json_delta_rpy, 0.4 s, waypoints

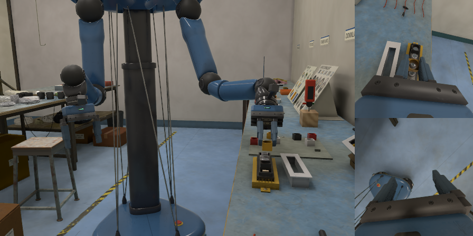R 463 -254 68, 21 9 -97, 42 -91 1, 94. L 708 276 94, 72 -36 -60, -44 -90 0, 27. Base. Camera 1495 -169 330, -96 22 -19, 23 97 -2

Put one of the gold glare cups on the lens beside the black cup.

{"left": {"position": {"x": 33.0, "y": -21.9, "z": -7.6}, "rotation": {"roll": 0.0, "pitch": 0.0, "yaw": -1.2}, "grip": 0.25}, "base": {"forward": 0.1, "left": -0.1, "turn_left": 0.0}}
